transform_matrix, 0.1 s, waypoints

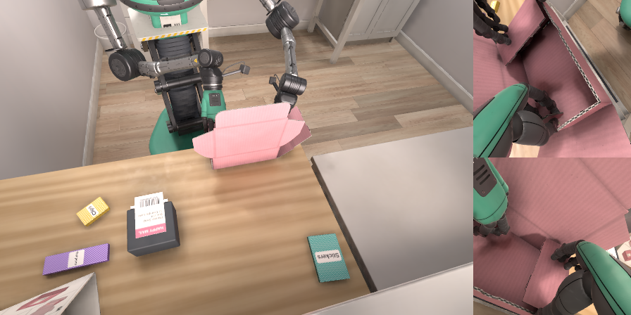R 506 27 831, 3 -4 -100, 97 -22 4, 94, tips 15 -9 124, 21 97 125, 4 103 124, -12 94 122, -28 94 107. L 579 198 779, 24 28 -93, -6 96 27, 17, tips 16 -50 120, 24 -65 124, 4 -99 125, -12 -70 122, -27 -72 109. Base. Camera 980 -136 1447, -48 24 -84, 37 93 5
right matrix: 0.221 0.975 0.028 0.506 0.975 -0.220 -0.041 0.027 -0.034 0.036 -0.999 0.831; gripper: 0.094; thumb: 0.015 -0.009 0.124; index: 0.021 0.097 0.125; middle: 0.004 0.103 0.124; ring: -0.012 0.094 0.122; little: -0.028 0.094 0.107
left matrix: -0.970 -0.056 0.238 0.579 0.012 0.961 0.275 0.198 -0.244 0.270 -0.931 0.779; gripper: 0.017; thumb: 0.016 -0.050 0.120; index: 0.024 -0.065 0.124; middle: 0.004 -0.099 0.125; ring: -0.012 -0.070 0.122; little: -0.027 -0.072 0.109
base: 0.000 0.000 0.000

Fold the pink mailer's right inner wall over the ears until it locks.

right matrix: 0.125 0.991 -0.040 0.500 0.992 -0.126 -0.002 0.022 -0.008 -0.040 -0.999 0.830; gripper: 0.090; thumb: 0.015 -0.008 0.124; index: 0.021 0.098 0.125; middle: 0.004 0.100 0.125; ring: -0.012 0.093 0.122; little: -0.027 0.095 0.106
left matrix: -0.974 -0.052 0.223 0.577 0.015 0.957 0.288 0.198 -0.228 0.284 -0.931 0.768; gripper: 0.002; thumb: 0.019 -0.064 0.113; index: 0.023 -0.060 0.123; middle: 0.007 -0.101 0.125; little: -0.027 -0.073 0.109
